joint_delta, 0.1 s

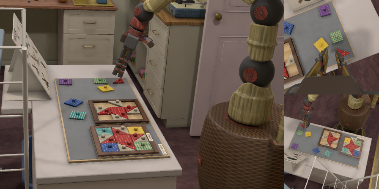R joints 42 1 41 91 18 33 -43, 501 -364 84, 31 -6 -95, -22 -97 -1, 26. Torso joints 181. Camera 698 1558 795, -15 -91 -39, -99 12 8

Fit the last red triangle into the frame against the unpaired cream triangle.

R539528500460527532372500
